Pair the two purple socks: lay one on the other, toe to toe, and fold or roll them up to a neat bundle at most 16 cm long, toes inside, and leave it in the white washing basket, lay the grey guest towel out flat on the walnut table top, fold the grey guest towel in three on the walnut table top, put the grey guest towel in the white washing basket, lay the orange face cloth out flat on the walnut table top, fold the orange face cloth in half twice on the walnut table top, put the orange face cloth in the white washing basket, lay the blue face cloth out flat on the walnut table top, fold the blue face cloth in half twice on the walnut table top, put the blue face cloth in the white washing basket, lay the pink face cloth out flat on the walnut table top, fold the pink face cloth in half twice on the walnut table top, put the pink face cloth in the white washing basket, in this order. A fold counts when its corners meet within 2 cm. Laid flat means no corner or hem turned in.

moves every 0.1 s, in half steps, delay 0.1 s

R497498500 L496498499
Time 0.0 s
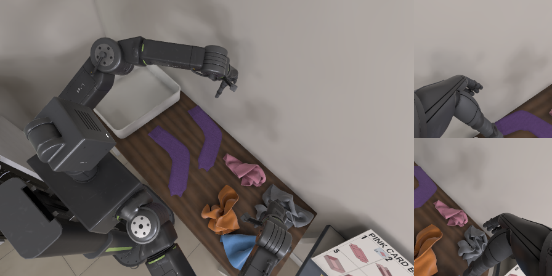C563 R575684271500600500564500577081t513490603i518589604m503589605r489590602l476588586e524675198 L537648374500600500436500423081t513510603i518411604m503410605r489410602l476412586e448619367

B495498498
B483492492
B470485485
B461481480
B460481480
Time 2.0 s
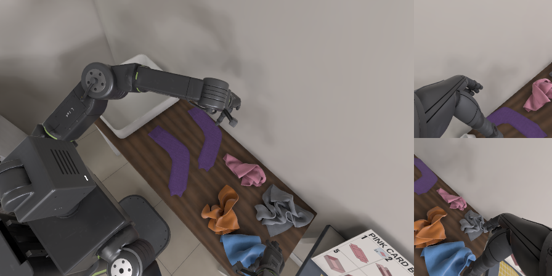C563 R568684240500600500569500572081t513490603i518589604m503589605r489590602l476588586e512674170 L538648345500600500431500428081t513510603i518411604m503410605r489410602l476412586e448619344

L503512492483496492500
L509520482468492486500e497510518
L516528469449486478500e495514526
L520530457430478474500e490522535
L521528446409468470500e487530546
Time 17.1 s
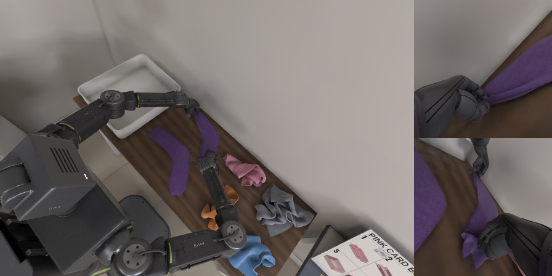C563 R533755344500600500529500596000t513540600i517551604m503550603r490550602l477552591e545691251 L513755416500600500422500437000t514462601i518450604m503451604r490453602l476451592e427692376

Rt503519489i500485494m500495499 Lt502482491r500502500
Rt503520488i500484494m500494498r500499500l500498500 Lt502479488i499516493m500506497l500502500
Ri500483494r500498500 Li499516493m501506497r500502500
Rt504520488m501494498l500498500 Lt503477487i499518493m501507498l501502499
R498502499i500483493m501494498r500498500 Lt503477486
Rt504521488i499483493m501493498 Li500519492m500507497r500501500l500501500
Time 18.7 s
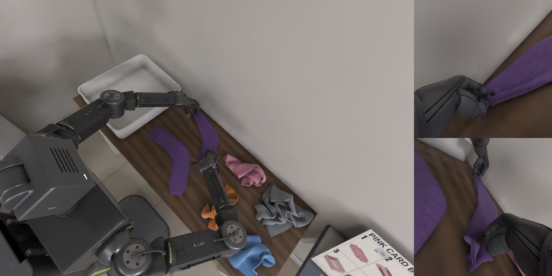C563 R533755345500600500529500596000t512546599i516549605m504545604r490543602l476545592e545691251 L513755416500600500422500437000t515458600i525454604m504453604r490458602l477456592e427692376

Rt505518488i501481491
Rt504517489m500494497
Ri498483492
hold
R498500499 L498498499
R498494499i497487494r500499500l500499500 L498494499
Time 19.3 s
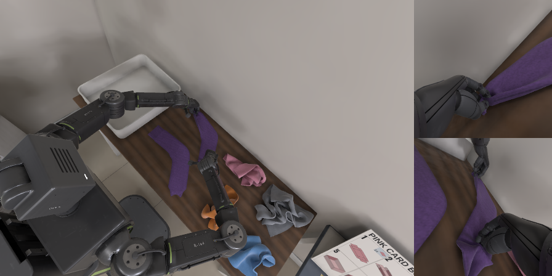C563 R533755344500600500529500596000t513551597i519541603m503545603r490543602l476545591e545691251 L513755416500600500422500437000t515458600i525454604m504453604r490458602l477456592e426692376

R498486499i497489495m501494497 L498486499
R500474497t504513491 L498474496
R497464498 L495464494
R497456498 L495456491
R496452495 L493450490
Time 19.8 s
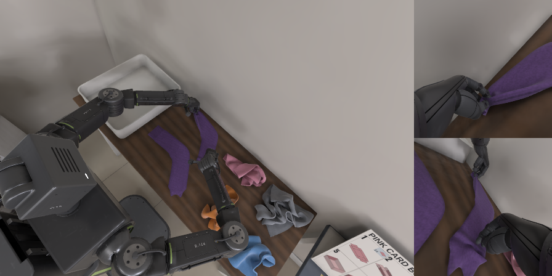C563 R533750344500600500529500596000t512551597i518542603m504545603r490542602l476544591e546689250 L513750415500600500422500437000t515458600i525454604m504453604r490458602l477456592e424690377

R498446493500498500500 L491446488500498500500
R497438490e510466493 L487438485
R495428484500496500500e513460487 L482428481500496500500
R494422478500494500500e513456480 L478420476500494500500e473460519
R492418474500492500500 L474418468499492502500
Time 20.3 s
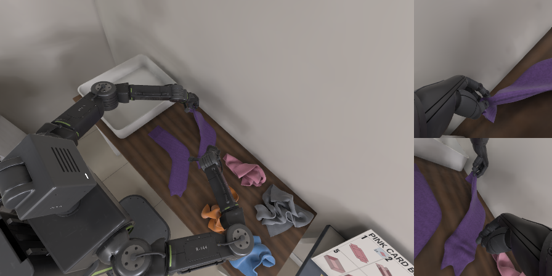C563 R533734341500600500527500596000t512551597i518542603m504545603r490542602l476544591e548682247 L510734411500600501424501435000t515458600i525454604m504453604r490458602l477456592e418684381

R490424470500490500500 L470424464499492502500
R489436469500490500500 L468436463499490502500
R486452469499490502500 L466452462500490500500
R485470471499490502500 L465468460500490500500
R483480469499490502500 L463480459499492502500
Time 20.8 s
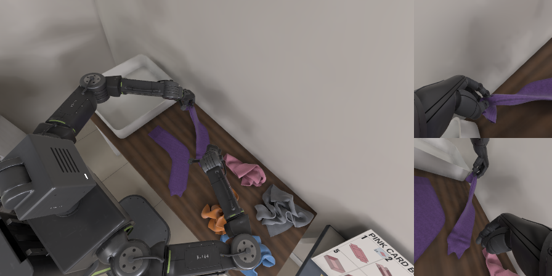C563 R530723335500600500520500598000t512551597i518542603m504545603r490542602l476544591e550675241 L504723404500600501429501430000t515458600i525454604m504453604r490458602l477456592e410678384

R482486468500490500500 L459486458499490502500
R477490467500490500500 L455490457497490500500e468490506
R474492465500490500500 L449492455499490502500e462482506
R472494464500488500500 L447494454499490502500e462474506
R472494464500488500500 L445496453499488502500e465468506
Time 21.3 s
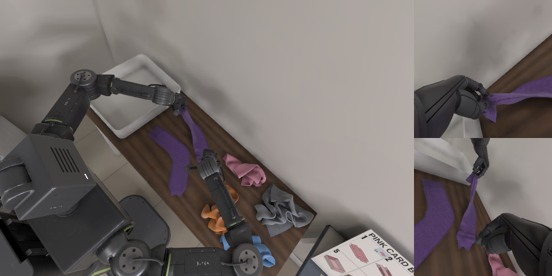C563 R526720328500600500512500599000t512551597i518542603m504545603r490542602l476544591e550674234 L494720395500600501434501425000t514458600i525454604m504453604r490458602l477456592e402675386

R474496468499490502500 L452498458499490502500e472472504
R481498475499492502500 L462498468499492502500e480476503
R488498483 L476500479e489484501
R493500492 Le497492500
hold
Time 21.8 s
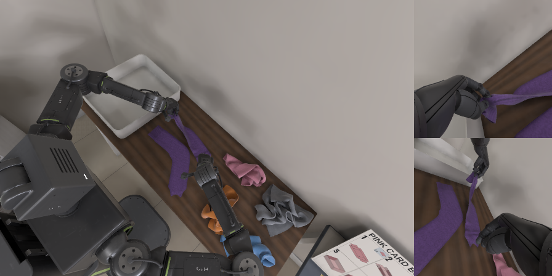C563 R522720323500600500507500600000t512551597i518542603m504545603r490542602l476544591e550674230 L486720388500600500438500421000t514458600i525454604m504453604r490458602l477456592e397671386

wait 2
L498498499
hold
R500500500501498498500t504511493i499490495m500495498r500501500
R502500504501496498500t502500500i499496498m500498499r500503500l500502500
R504502508500492500500t500483506i498506501m500504501r500507500l500506500
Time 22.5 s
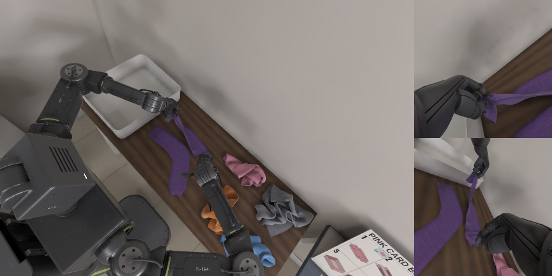C563 R522720324500600500505500600000t513550597i519540603m503544603r490544602l476545591e550673230 L486720388500600500438500421000t514458600i525454604m504453604r490458602l477456592e397670386

R509502515500486500500t499477508i498511503m500506502r500507500l500507500
R513506520500482500500t500477507i499510503m500507502r500507500l500506500
R513508523500480500500t501476508i500511503m500509502r500506500l500507500
R512514524500478500500t501477507
R512516524500478500500t501474508i500514503m500510502r500506500l501506500
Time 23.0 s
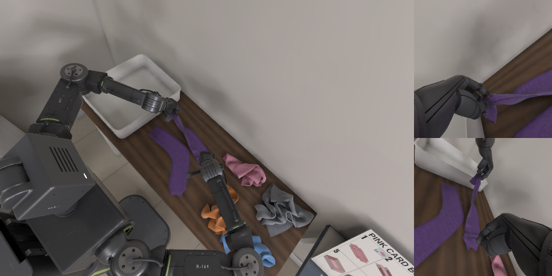C563 R525722328500600500492500600000t512548597i518543603m503546603r490553602l476555591e550674234 L486720388500600500438500421000t514458600i525454604m504453604r490458602l477456592e397670386

R512520524500478500500t501476508i500512503m500508502r500502500l501502500
R512520524501480498500t501473508i500516503m500512502r500505500l500505500
R511524521501480498500t501490501i500504500m500503500r500501500l500501500
R510526520501480498500t500492500i500506500m500506500r500505500l500506500
R510528520500480500500t500497500i500502500m500502500r500502500l500502500
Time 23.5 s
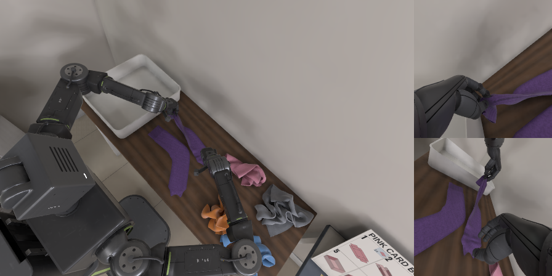C563 R528728334500600500475500597026t513520604i518559605m503559605r490559602l477562592e550676239 L486720388500600500438500421000t514458600i525454604m504453604r490458602l477456592e397670386

R509528522502480501500t500493500i500507500m500506500r500506500l500506500
R509530522502480501500t500497500i500503500m500503500r500503500l500503500
R507532520501480498500t500494500i500506500m500506500r500506500l500505500
R507534520501480498500t500497500i500503500m500503500r500503500
R505534519501480498500t500495500i500504500m500504500r500504500l500504500
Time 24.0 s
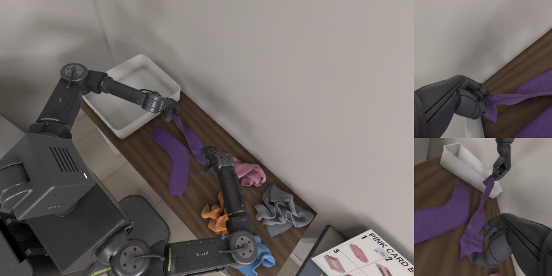C563 R530734339500600500461500592039t512514604i518565606m503565605r490566602l477567592e548680245 L486720388500600500438500421000t514458600i525454604m504453604r490458602l477456592e397670386

R507536518500480500500i500503500m500503500r500503500l500503500
R505538519500478500500t500496500i500503500m500503500r500503500l500503500
R505546519500478500500t500497500i500503500m500503500r500503500l500503500
R504552521501478498500
R502554517501482498500t500498500i500502500m500502500r500502500e486528537
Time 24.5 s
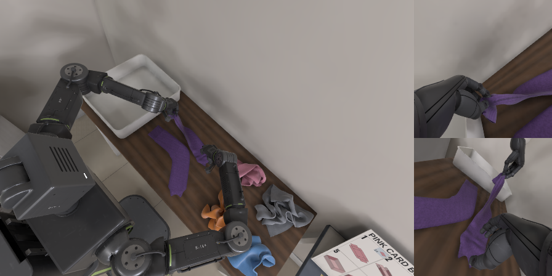C563 R532745344500600500445500583048t512509604i518570606m503570605r490570602l477572592e546686252 L486720388500600500438500421000t514458600i525454604m504453604r490458602l477456592e397670386

R501548511501486498500
R501538506
R500530500
R498526499
R498522499
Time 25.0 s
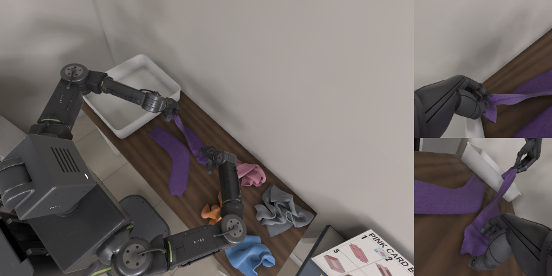C563 R532754345500600500441500581050t512508604i518570606m503571605r490571602l477572592e544691256 L486720388500600500438500421000t514458600i525454604m504453604r490458602l477456592e397671386

R498516499
hold
R500504497i499500500
hold
Ri499501500
Rm501501501
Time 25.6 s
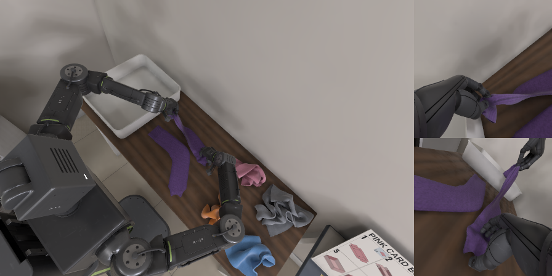C563 R532755345500600501441499581050t512508604i517571605m503570605r490571602l477572592e543692257 L486720388500600500438500421000t514458600i525454604m504453604r490458602l477456592e397671386

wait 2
Rt500503500i500499500m500499500r500495500l500496500
Rt501508500i500496500m500498500r500494500l500494500
Rt500505500i500495500m500495500r500496500l500497500
Rt500502500i500498500m500499500r500497500l500497500
Rt500507499i500495500m500497500r500497500l500497500
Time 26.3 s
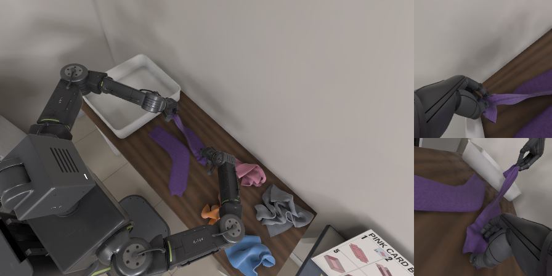C563 R532755346500600501441499581042t513513605i517569605m503568605r490566602l477567592e543692257 L486720388500600500438500421000t514458600i525454604m504453604r490458602l477456592e397671386

Rt500500499i500499500m500500501r500499500l500499500
Rt500504500i500496500m500498500r500498500l500498500
Rt500500501i500498500m500498500
Ri500495500m500495500
hold
Rt500503500i500495500m500496500r500496500l500497500
